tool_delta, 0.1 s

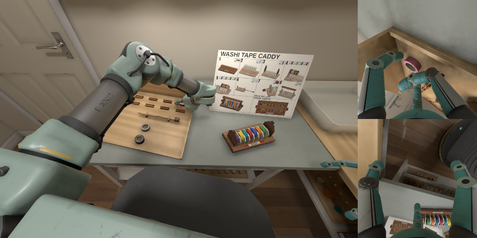R 514 446 101, 0 100 0, -98 0 20, 142, tips 0 -82 147, 71 41 147, -71 41 147. L 31 530 552, -30 78 55, 37 63 -68, 58, tips 0 -28 103, 36 -21 147, -35 -20 146. Base. Head 12 50. Camera 548, 0 76 65, 100 0 0

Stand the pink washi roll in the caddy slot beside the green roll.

R500500500500500500500 L500501502500500500499t500500499i500500500m500500500 B500500500
